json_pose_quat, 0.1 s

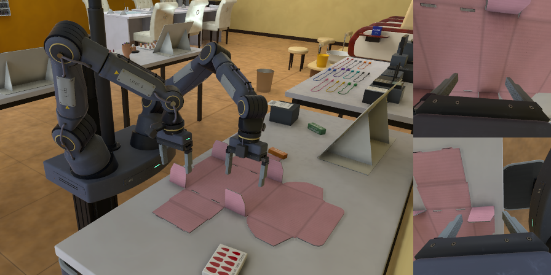R 380 -62 858, 5 4 -100, -100 3 -5, 92. L 581 29 847, 3 -11 -99, 100 -3 3, 110. Base. Camera 1012 -803 1409, -52 74 -42, 81 58 3
{"right": {"position": [0.380, -0.062, 0.858], "rotation": [0.030, -0.696, 0.718, -0.004], "gripper": 0.092}, "left": {"position": [0.581, 0.029, 0.847], "rotation": [0.047, 0.719, 0.693, -0.027], "gripper": 0.110}, "base": [0.000, 0.000, 0.000]}

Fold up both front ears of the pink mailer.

{"right": {"position": [0.380, -0.061, 0.847]}, "left": {"position": [0.585, 0.027, 0.819], "rotation": [0.050, 0.719, 0.693, -0.025]}}
